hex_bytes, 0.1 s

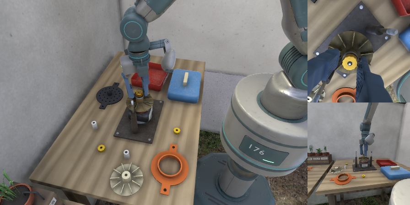R -36 479 557, 6 100 1, 96 -6 28, 36. Base. Camera 620, 0 69 72, 100 0 0

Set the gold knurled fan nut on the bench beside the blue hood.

7D77FB8028027DBA8698B800800800
